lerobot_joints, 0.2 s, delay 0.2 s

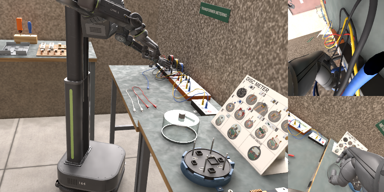R joints 21 112 -32 135 74 -37 39, 395 -343 352, 1 0 -100, 98 17 1, 12, tips 14 22 91, 14 57 92, 5 37 62, -8 34 55, -18 33 50. L joints -6 43 -4 58 -28 44 -7, 473 478 62, 87 24 -43, -33 93 -14, 0, tips 13 -30 90, 15 -47 92, 5 -37 53, -8 -36 47, -18 -35 43. Torso joints 866. Base. Camera 538 -1632 731, -11 91 -40, 98 16 8
{"right_j1.pos": 21.0, "right_j2.pos": 111.7, "right_j3.pos": -31.8, "right_j4.pos": 135.4, "right_j5.pos": 73.9, "right_j6.pos": -37.0, "right_j7.pos": 39.4, "right_grip.pos": 15, "right_thumb_x.pos": 14.3, "right_thumb_y.pos": 22.1, "right_thumb_z.pos": 90.7, "right_index_x.pos": 14.3, "right_index_y.pos": 56.7, "right_index_z.pos": 91.8, "right_middle_x.pos": 5.4, "right_middle_y.pos": 36.7, "right_middle_z.pos": 62.2, "right_ring_x.pos": -8.0, "right_ring_y.pos": 33.6, "right_ring_z.pos": 55.4, "right_little_x.pos": -17.9, "right_little_y.pos": 32.6, "right_little_z.pos": 50.0, "left_j1.pos": -5.6, "left_j2.pos": 43.2, "left_j3.pos": -4.0, "left_j4.pos": 57.7, "left_j5.pos": -27.6, "left_j6.pos": 43.8, "left_j7.pos": -6.5, "left_grip.pos": 0, "left_thumb_x.pos": 12.6, "left_thumb_y.pos": -29.6, "left_thumb_z.pos": 89.7, "left_index_x.pos": 15.3, "left_index_y.pos": -47.4, "left_index_z.pos": 91.9, "left_middle_x.pos": 5.4, "left_middle_y.pos": -37.4, "left_middle_z.pos": 52.8, "left_ring_x.pos": -8.3, "left_ring_y.pos": -36.2, "left_ring_z.pos": 46.6, "left_little_x.pos": -18.5, "left_little_y.pos": -35.4, "left_little_z.pos": 42.8, "t1.pos": 865.8, "forward.pos": 0.0, "left.pos": 0.0, "turn_left.pos": 0.0}

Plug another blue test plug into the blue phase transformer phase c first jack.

{"right_j1.pos": 20.7, "right_j2.pos": 111.3, "right_j3.pos": -31.2, "right_j4.pos": 135.3, "right_j5.pos": 73.9, "right_j6.pos": -37.7, "right_j7.pos": 39.5, "right_grip.pos": 15, "right_thumb_x.pos": 14.3, "right_thumb_y.pos": 21.4, "right_thumb_z.pos": 90.6, "right_index_x.pos": 14.9, "right_index_y.pos": 56.7, "right_index_z.pos": 91.7, "right_middle_x.pos": 5.4, "right_middle_y.pos": 36.8, "right_middle_z.pos": 62.3, "right_ring_x.pos": -8.0, "right_ring_y.pos": 33.5, "right_ring_z.pos": 55.4, "right_little_x.pos": -17.8, "right_little_y.pos": 32.6, "right_little_z.pos": 50.1, "left_j1.pos": 0.3, "left_j2.pos": 41.7, "left_j3.pos": -6.8, "left_j4.pos": 47.5, "left_j5.pos": -26.8, "left_j6.pos": 51.0, "left_j7.pos": -3.6, "left_grip.pos": 0, "left_thumb_x.pos": 18.6, "left_thumb_y.pos": -56.3, "left_thumb_z.pos": 70.3, "left_index_x.pos": 21.4, "left_index_y.pos": -22.4, "left_index_z.pos": 69.8, "left_middle_x.pos": 5.3, "left_middle_y.pos": -37.5, "left_middle_z.pos": 53.3, "left_ring_x.pos": -8.3, "left_ring_y.pos": -36.3, "left_ring_z.pos": 46.3, "left_little_x.pos": -18.2, "left_little_y.pos": -35.5, "left_little_z.pos": 42.8, "t1.pos": 865.4, "forward.pos": 0.1, "left.pos": -0.1, "turn_left.pos": 0.0}
